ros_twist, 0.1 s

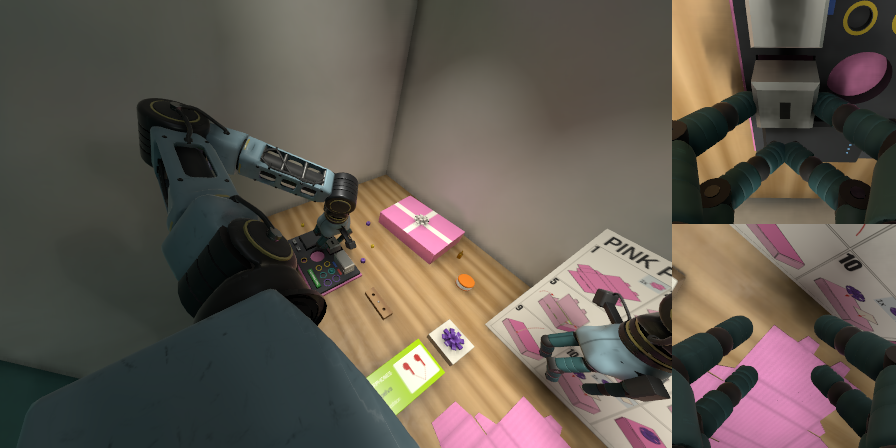R 478 -55 116, 0 0 -100, 65 -76 0, 36, tips 19 -26 131, 19 26 131, -19 26 131, -19 -26 131. L 296 455 54, 1 30 -96, -100 1 0, 30, tips 19 24 130, 19 -23 131, -19 -5 131, -19 6 130. Base. Head 60 46. Camera 94 71 564, 35 60 -72, 86 -51 0

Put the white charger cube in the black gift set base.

right_twist: {linear: {x: 0.000, y: 0.000, z: 0.000}, angular: {x: 0.00, y: 0.00, z: 0.00}}
right_gripper: {position: 0.036}
right_thumb: {thumb_x: 0.000, thumb_y: 0.000, thumb_z: 0.000}
right_index: {index_x: 0.000, index_y: 0.000, index_z: 0.000}
right_middle: {middle_x: 0.000, middle_y: 0.000, middle_z: 0.000}
right_ring: {ring_x: 0.000, ring_y: 0.000, ring_z: 0.000}
left_twist: {linear: {x: -0.001, y: 0.002, z: -0.038}, angular: {x: 0.00, y: 0.00, z: 0.00}}
left_gripper: {position: 0.016}
left_thumb: {thumb_x: 0.000, thumb_y: 0.000, thumb_z: 0.000}
left_index: {index_x: 0.000, index_y: 0.000, index_z: 0.000}
left_middle: {middle_x: 0.000, middle_y: 0.000, middle_z: 0.000}
left_ring: {ring_x: 0.000, ring_y: 0.000, ring_z: 0.000}
cmd_vel: {linear: {x: 0.000, y: 0.000}, angular: {z: 0.00}}
head: {pan: 0.00, tilt: 0.00}
